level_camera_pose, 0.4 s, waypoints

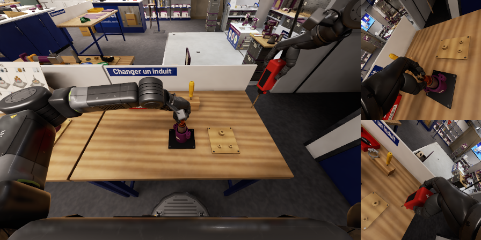R 335 226 412, 0 100 0, -22 0 98, 36, tips 16 20 124, 24 71 125, 6 71 125, -10 43 56, -22 41 51. L 4 407 342, 1 100 2, -70 2 -71, 12, tips 16 -33 124, 24 -63 125, 6 -57 125, -10 -43 56, -22 -42 51. Base. Head 0 50. Camera 574, 0 77 64, 100 0 0
R584556353500600500478500598036t500500500i500500500m500500500r500500500l500500500 L501602336501600502430502429012t500500500i500500500m500500500r500500500l500500500 B500500500 E500500

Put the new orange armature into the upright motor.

R584556353500600500478500598022t502535488i498483495m499484494r501499500 L501612336501600500430500429001t500479492i498514495m500510495l501501501 E501497
